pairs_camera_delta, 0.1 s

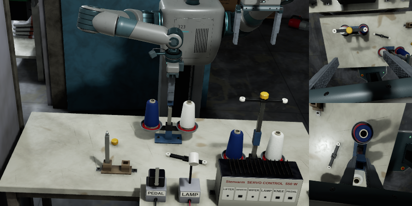R 68 -30 1939, -4 86 51, 1 -51 86, 24. L 360 -225 1667, -4 86 51, -100 1 -10, 128. Base. Camera 1169, 4 -86 -50

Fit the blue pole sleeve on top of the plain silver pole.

R: position x=+1 y=+2 z=+0 grip=-24 | L: position x=+0 y=+0 z=+0 | base forward=+0 left=+0 turn_left=+0.0
